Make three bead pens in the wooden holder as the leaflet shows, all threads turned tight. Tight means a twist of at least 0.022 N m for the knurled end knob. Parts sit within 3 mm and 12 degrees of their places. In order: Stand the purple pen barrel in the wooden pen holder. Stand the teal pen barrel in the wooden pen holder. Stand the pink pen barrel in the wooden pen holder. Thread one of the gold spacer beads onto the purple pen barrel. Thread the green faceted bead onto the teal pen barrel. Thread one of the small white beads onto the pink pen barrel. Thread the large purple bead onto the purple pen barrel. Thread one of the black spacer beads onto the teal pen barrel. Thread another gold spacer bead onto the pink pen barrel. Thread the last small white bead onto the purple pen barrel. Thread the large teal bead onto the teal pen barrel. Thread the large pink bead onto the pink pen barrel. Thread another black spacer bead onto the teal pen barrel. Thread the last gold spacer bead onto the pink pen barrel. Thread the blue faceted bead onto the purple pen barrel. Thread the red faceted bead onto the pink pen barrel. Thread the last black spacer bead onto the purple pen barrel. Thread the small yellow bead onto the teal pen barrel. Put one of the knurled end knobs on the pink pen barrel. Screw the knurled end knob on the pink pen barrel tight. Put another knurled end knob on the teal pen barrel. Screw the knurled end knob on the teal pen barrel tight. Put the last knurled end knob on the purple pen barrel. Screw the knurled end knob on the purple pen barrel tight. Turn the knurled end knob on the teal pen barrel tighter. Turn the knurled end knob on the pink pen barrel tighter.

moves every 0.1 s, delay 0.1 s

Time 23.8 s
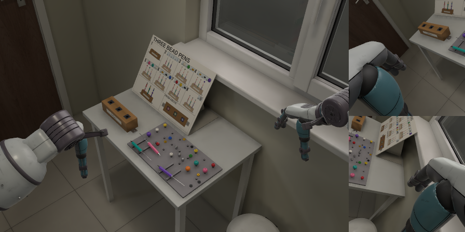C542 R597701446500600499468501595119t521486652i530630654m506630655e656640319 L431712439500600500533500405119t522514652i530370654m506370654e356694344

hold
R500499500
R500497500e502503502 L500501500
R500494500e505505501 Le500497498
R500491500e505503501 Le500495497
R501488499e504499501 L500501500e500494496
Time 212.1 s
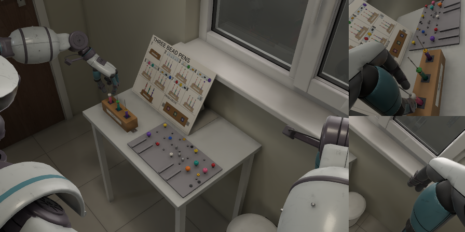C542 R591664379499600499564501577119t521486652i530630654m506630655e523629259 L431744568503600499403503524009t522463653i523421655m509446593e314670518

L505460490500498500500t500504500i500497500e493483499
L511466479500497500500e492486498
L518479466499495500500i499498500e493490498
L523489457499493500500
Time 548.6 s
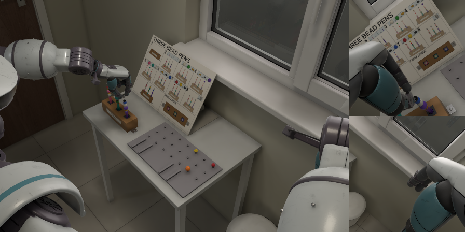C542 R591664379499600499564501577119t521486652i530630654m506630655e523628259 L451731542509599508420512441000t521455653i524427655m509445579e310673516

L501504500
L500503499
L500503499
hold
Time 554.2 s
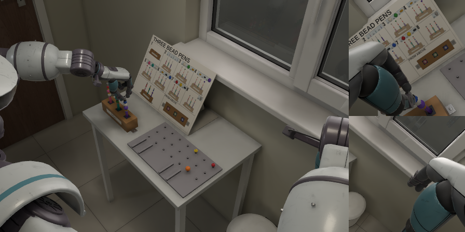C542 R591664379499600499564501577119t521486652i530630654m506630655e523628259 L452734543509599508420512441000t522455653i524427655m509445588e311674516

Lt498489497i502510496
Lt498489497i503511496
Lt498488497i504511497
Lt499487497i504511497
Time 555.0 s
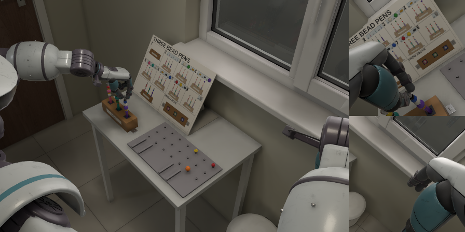C542 R591664379499600499564501577119t521486652i530630654m506630655e523628259 L452734543509599508420512441000t512450653i532432654m509445588e311674516

Lt496502500i505497500
Lt498503500i503496500
Lt503507500i497493500
Lt510509500i491492500
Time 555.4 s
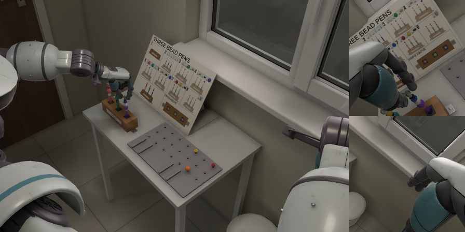C542 R591664379499600499564501577119t521486652i530630654m506630655e523628259 L452734543509599508420512441000t508451653i537431654m509445588e311674516

L500500500t513508500i488494500
Lt510503500i490498500
Lt506496499i496505499
Lt503489498i500510498
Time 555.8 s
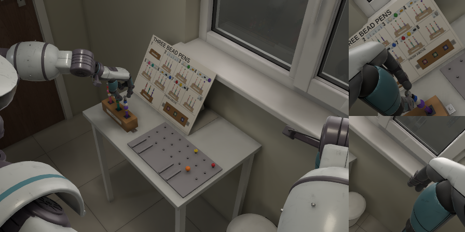C542 R591664379499600499564501577119t521486652i530630654m506630655e523628259 L452734543509599508420512441004t519459653i527423654m509445588e311674516

Lt502487498i502512498
Lt499490498
Lt498490498i502510498
Lt497490497i502511497
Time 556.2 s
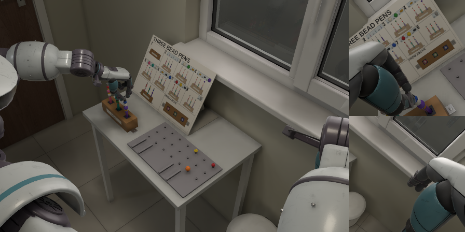C542 R591664379499600499564501577119t521486652i530630654m506630655e523628259 L452734543509599508420512441000t522454653i525427655m509445588e311674516

Li503511496
Lt498488497i504511496
Lt499488498i504511497
Lt499487498i503511497
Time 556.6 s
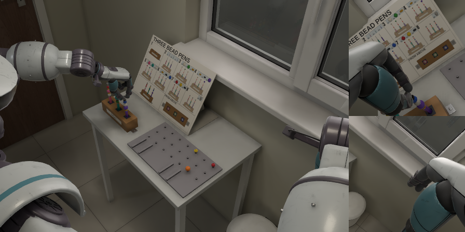C542 R591664379499600499564501577119t521486652i530630654m506630655e523628259 L452734543509599508420512441000t517454653i527429654m509445588e311674516

Lt501487498i502511497
hold
Lt497499500i503500500
Lt495503500i505496501
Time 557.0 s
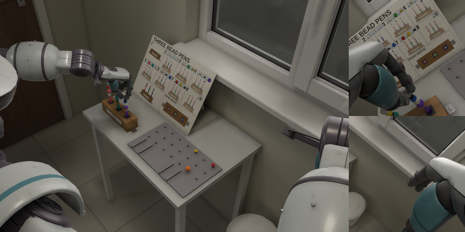C542 R591664379499600499564501577119t521486652i530630654m506630655e523628259 L452734543509599508420512441000t512448653i532435654m509445588e311674516

Lt496504500i505495501
Lt500506500i500493501
Lt507508500i493492500
Lt512508500i488493500
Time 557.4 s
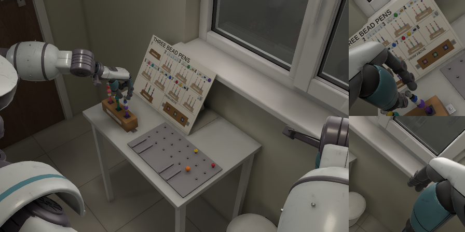C542 R591664379499600499564501577119t521486652i530630654m506630655e523628259 L452734543509599508420512441000t508452653i537430655m509445588e311674516

Lt512505500i489496500
Lt508499500i494502500
Lt504492499i499508499
Lt502488498i501512498
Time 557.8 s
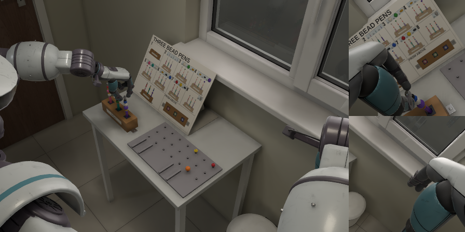C542 R591664379499600499564501577119t521486652i530630654m506630655e523628259 L452734543509599508420512441004t521458653i524423655m509445588e311674516

Lt499489497i501511497
hold
Lt498490497i502510497
Li503510497
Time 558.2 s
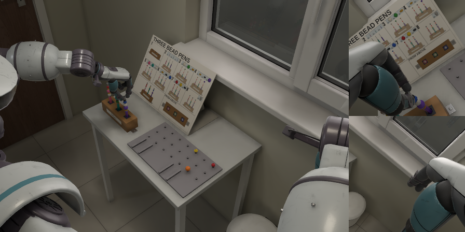C542 R591664379499600499564501577119t521486652i530630654m506630655e523628259 L452734543509599508420512441000t521455653i524427655m509445588e311674516

Lt498489498i505511497
Lt498488498i505511497
Lt498487498i504512497
Lt500487498
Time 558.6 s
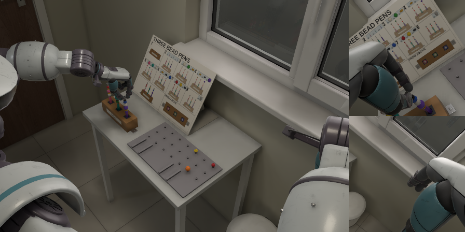C542 R591664379499600499564501577119t521486652i530630654m506630655e523628259 L452734543509599508420512441000t517454653i528429655m509445588e311674516

Li501511497
Lt498498500i503501500
Lt496501500i505499500
Lt496502500i505497500
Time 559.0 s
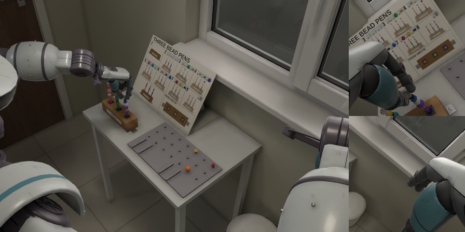C542 R591664379499600499564501577119t521486652i530630654m506630655e523628259 L452734543509599508420512441000t511449653i532433655m509445588e311674516

L500501500t499504500i502495500
Lt505507500i496493500
Lt511508500i490492500
Lt513507500i488494500
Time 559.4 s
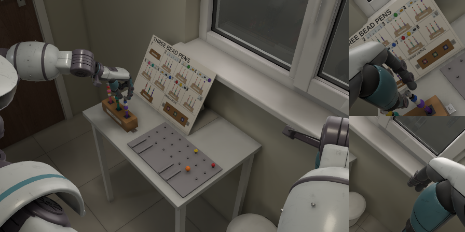C542 R591664379499600499564501577119t521486652i530630654m506630655e523628259 L452734543509599508420512441000t509453653i536428655m509445588e311675516

Lt509502500i491499500
Lt505495499i497506499
Lt502489498i500511498
Lt501488498i501512498
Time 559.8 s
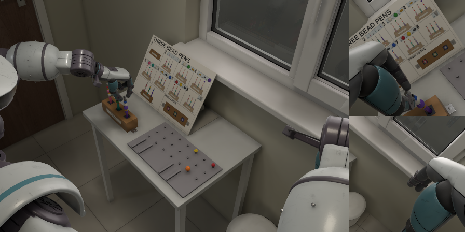C542 R591664379499600499564501577119t521486652i530630654m506630655e523628259 L452734543509599508420512441002t522457653i524425655m509445588e311675516

Lt498490498i501510498
Lt498490497i502510497
Lt498490497i503510497
Lt498489497i504511497
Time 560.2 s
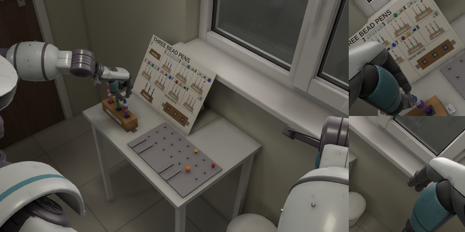C542 R591664379499600499564501577119t521486652i530630654m506630655e523628259 L452734543509599508420512441000t520455653i524427655m509445588e311674516

Lt498488497i504511497
Lt499487498i504511497
Lt500487498i503511497
Lt501487498i502511497
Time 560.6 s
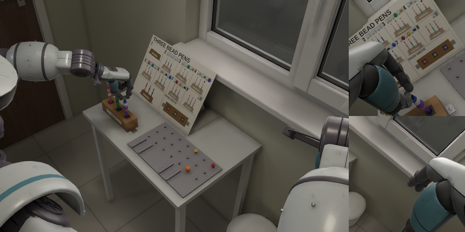C542 R591664379499600499564501577119t521486652i530630654m506630655e523628259 L452734543509599508420512441000t515453653i529430655m509445588e311675516

hold
Lt496500500i504499500
Lt495503500i506495501
Lt496505500i505492501
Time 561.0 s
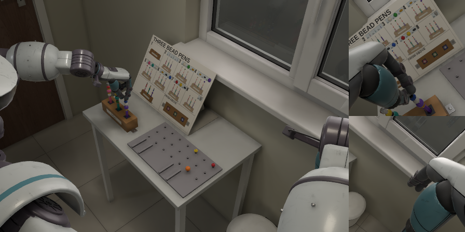C542 R591664379499600499564501577119t521486652i530630654m506630655e523628259 L452734543509599508420512441000t512447653i533437653m509445588e311675516

Lt501507500i499492501
Lt508509500i491492500
Lt513508500i488493500
L500500500t511504500i490497500
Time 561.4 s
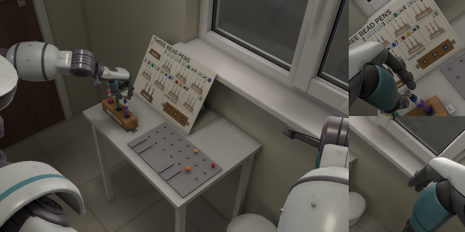C542 R591664379499600499564501577119t521486652i530630654m506630655e523628259 L452734543509599508420512441000t511454653i534427655m509445588e311675516

Lt507498499i495503499
Lt503491498i499509498
Lt502488498i501512498
Lt499489498i502511498
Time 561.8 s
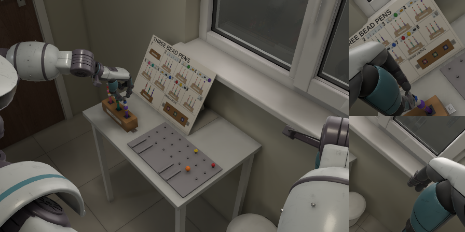C542 R591664379499600499564501577119t521486652i530630654m506630655e523628259 L452734543509599508420512441000t522456652i524426654m509445588e311675516

hold
Lt498490497
Lt498489497i503510497
Lt498488497i504511497
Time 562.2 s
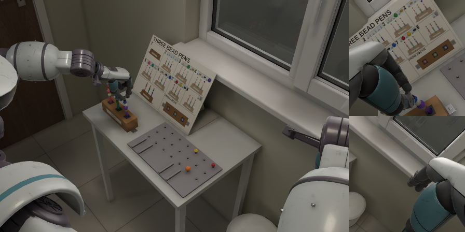C542 R591664379499600499564501577119t521486652i530630654m506630655e523628259 L452734543509599508420512441000t520455653i525428655m509445588e311674516

Lt498488498i504511497
Lt499487498i504512497
hold
Lt502488498i501511497
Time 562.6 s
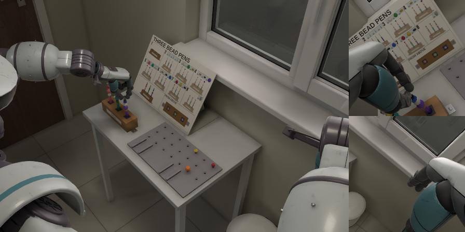C542 R591664379499600499564501577119t521486652i530630654m506630655e523628259 L452734543509599508420512441000t514452653i530430655m509445588e311674516

Lt497499500i502501500
Lt495502500i505498500
Lt496503500i505496500
Lt499505500i501494500
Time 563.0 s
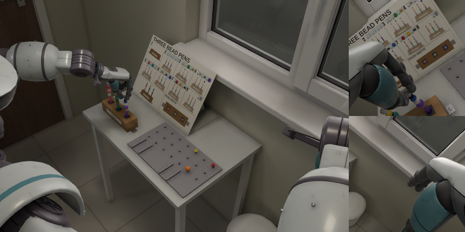C542 R591664379499600499564501577119t521486652i530630654m506630655e523628259 L452734543509599508420512441000t510449653i534434654m509445588e311674516

Lt506508500i494492500
Lt512508500i489492500
Lt513507500i489494500
Lt509501500i493500500
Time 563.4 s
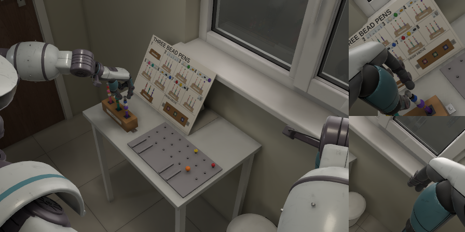C542 R591664379499600499564501577119t521486652i530630654m506630655e523628259 L452734543509599508420512441001t514456653i531425654m509445588e311675516

Lt504493499i497507499
Lt502488498i501512498
Lt499488498i502512498
hold
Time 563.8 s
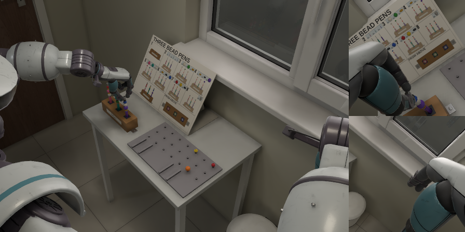C542 R591664379499600499564501577119t521486652i530630654m506630655e523628259 L452734543509599508420512441000t522455653i524427654m509445588e311675516

Lt498490497i502510497
Lt498490497i503510497
Lt498489497i504511497
Lt498488497i504511497
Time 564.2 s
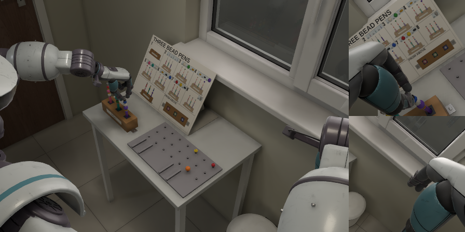C542 R591664379499600499564501577119t521486652i530630654m506630655e523628259 L452734543509599508420512441000t519454653i526428655m509445588e311674516

Lt499487498i503511497
Li502511497
Lt501488498
Lt497498500i503500500
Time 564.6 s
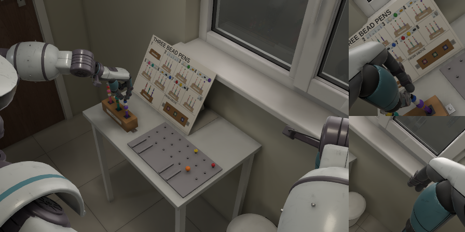C542 R591664379499600499564501577119t521486652i530630654m506630655e523628259 L452734543509599508420512441000t513450653i531433654m509445588e311675516

Lt495501500i504496501
Lt494504500i506493501
Lt497505500i503493501
Lt503507500i497493500
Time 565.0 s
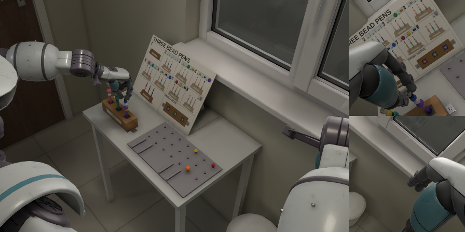C542 R591664379499600499564501577119t521486652i530630654m506630655e523628259 L452734543509599508420512441000t509449653i536432654m509445588e311675516

L500501500t510508500i491492500
Lt513507500i488494500
Lt510503500i491498500
Lt506496499i496504499
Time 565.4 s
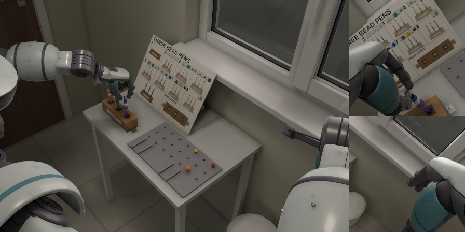C542 R591664379499600499564501577119t521486652i530630654m506630655e523628259 L452734543509599508420512441003t517457653i529424654m509445588e311675516

Lt503490498i500510498
Lt502488498i501512498
Lt499490498i501511498
Lt498490498i502510498
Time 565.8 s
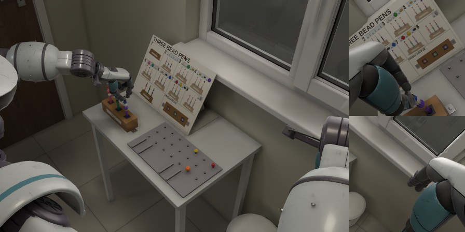C542 R591664379499600499564501577119t521486652i530630654m506630655e523628259 L452734543509599508420512441000t522455653i524427654m509445588e311675516

L500500500t498490497i503510497
Lt498489497i504511497
Lt498488497i504511497
Lt498487498i504511497
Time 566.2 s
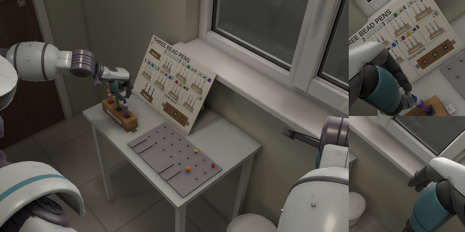C542 R591664379499600499564501577119t521486652i530630654m506630655e523628259 L452734543509599508420512441000t519454653i526428655m509445588e311675516

Lt499487498i503511497
Lt501487498i502511497
hold
Lt497499500i503500500
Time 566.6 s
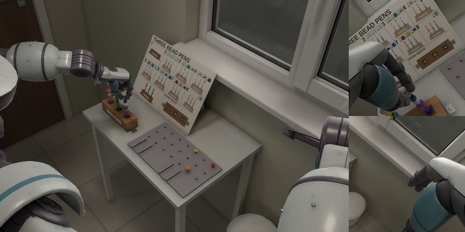C542 R591664379499600499564501577119t521486652i530630654m506630655e523628259 L452734543509599508420512441000t512450653i532432655m509445588e311675516

Lt495502500i505497500
Lt496504500i504495501
Lt501506500i500493501
Lt507508500i493492500
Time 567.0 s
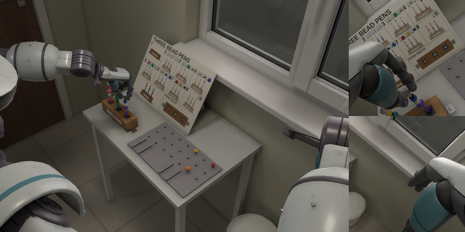C542 R591664379499600499564501577119t521486652i530630654m506630655e523628259 L452734543509599508420512441000t508450653i537431654m509445588e311675516

Lt512508500i488493500
Lt511505500i489496500
Lt508499499i494502499
Lt504492498i499508498
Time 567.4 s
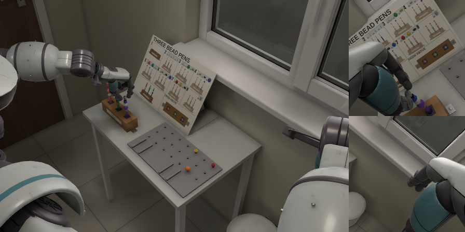C542 R591664379499600499564501577119t521486652i530630654m506630655e523628259 L452734543509599508420512441004t519458653i526423655m509445588e311675516

Lt502488498i501512498
Lt499489498i501511498
hold
L500501500t498490497i502510497
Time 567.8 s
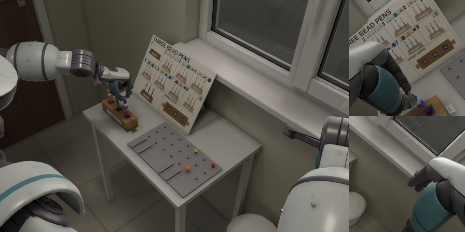C542 R591664379499600499564501577119t521486652i530630654m506630655e523628259 L452734543509599508420512441000t522455653i524427655m509445588e311675516

Li503511497
Lt498489497i505511497
Lt498488498i505511497
Lt498487498i504511497
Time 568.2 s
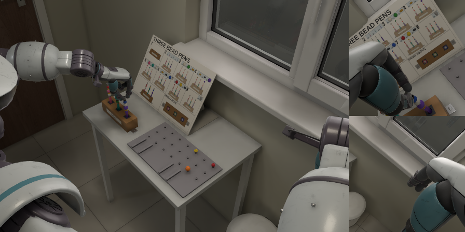C542 R591664379499600499564501577119t521486652i530630654m506630655e523628259 L452734543509599508420512441000t518454653i526428655m509445588e311675516

Lt500487498i502511497
Li501511497
Lt497499500i503501500
Lt496502500i505497500
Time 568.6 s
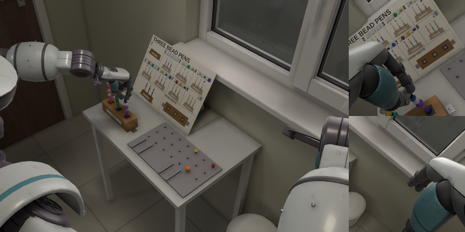C542 R591664379499600499564501577119t521486652i530630654m506630655e523628259 L452734543509599508420512441000t512448653i532434654m509445588e311675516

Lt494504500i505494501
Lt498505500i502493501
Lt504507500i496492500
Lt511508500i490492500
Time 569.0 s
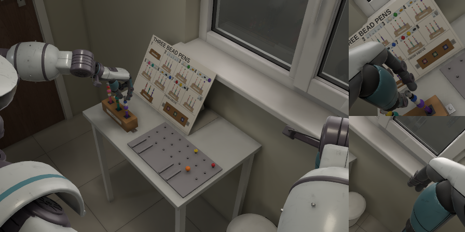C542 R591664379499600499564501577119t521486652i530630654m506630655e523628259 L452734543509599508420512441000t508450653i537431654m509445588e311675516

Lt513507500i488494500
Lt510502500i492499500
Lt505495499i497506499
Lt502489498i500511498
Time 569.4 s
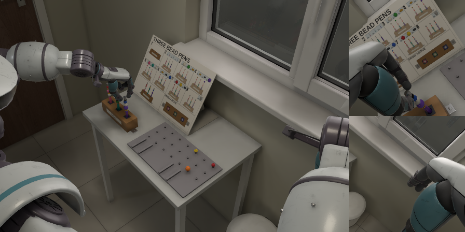C542 R591664379499600499564501577119t521486652i530630654m506630655e523628259 L452734543509599508420512441004t521459653i525423654m509445588e311675516

Lt501488498i501512498
Lt499490498
Lt498490497i502510497
Lt498490497i503510497
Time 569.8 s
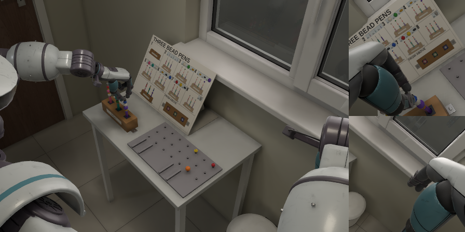C542 R591664379499600499564501577119t521486652i530630654m506630655e523628259 L452734543509599508420512441000t522455653i524427655m509445588e311675516

Lt498489497i504511497
Lt498488498i504511497
Lt498487498i504511497
Li503511497
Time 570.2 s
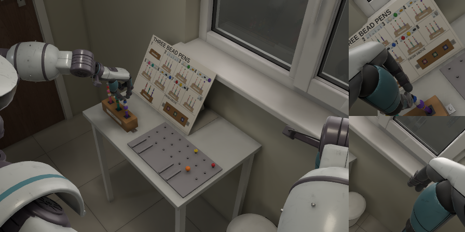C542 R591664379499600499564501577119t521486652i530630654m506630655e523628259 L452734543509599508420512441000t517454653i528429655m509445588e311675516

Lt501488498i502511497
Lt503489498
Lt496500500i503499500
Lt495502500i505496500
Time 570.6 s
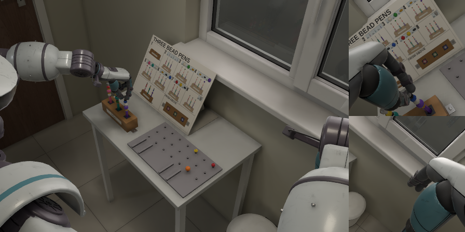C542 R591664379499600499564501577119t521486652i530630654m506630655e523628259 L452734543509599508420512441000t512449653i532433654m509445588e311675516

Lt496504500i504495501
Lt502507500i499493501
Lt509508500i492492500
Lt513508500i488493500
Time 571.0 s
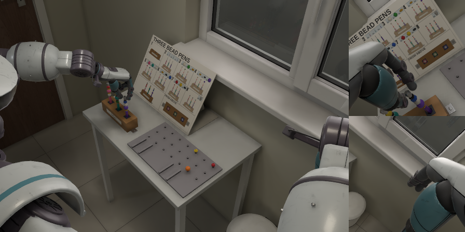C542 R591664379499600499564501577119t521486652i530630654m506630655e523628259 L452734543509599508420512441000t508452653i536429655m509445588e311675516

Lt511504500i490497500
Lt507498499i495503499
Lt503491498i499510498
Lt502488498i502512498
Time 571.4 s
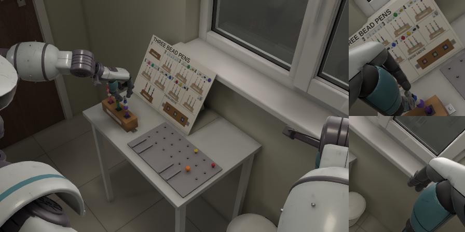C542 R591664379499600499564501577119t521486652i530630654m506630655e523628259 L452734543509599508420512441003t521458653i524424655m509445588e311675516

Lt499489498i502511498
Lt498490498
Li502510497
Lt498489497i503510497
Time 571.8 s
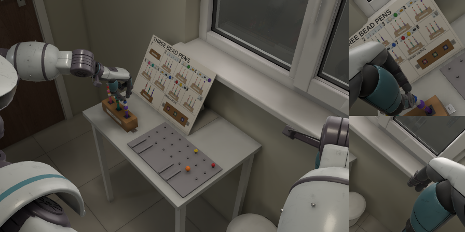C542 R591664379499600499564501577119t521486652i530630654m506630655e523628259 L452734543509599508420512441000t521455653i525428655m509445588e311675516

Lt498488497i504511496
Lt498488498i504512497
Lt499487498i503512497
Li503511497
